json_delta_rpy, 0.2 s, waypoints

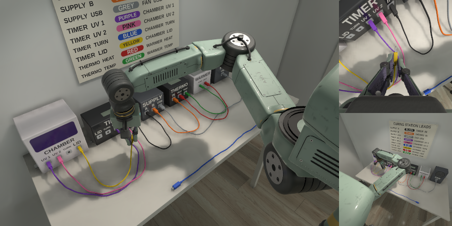R 678 156 90, 16 -12 -98, -56 -83 1, 9. Base. Camera 156 394 647, 61 -48 -63, -63 -77 -3

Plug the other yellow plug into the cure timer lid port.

{"arm": {"position": {"x": 34.3, "y": 31.8, "z": -5.9}, "rotation": {"roll": 0.6, "pitch": -0.4, "yaw": 16.6}, "grip": 0.00}, "base": {"forward": 0.2, "left": 0.0, "turn_left": 0.0}}
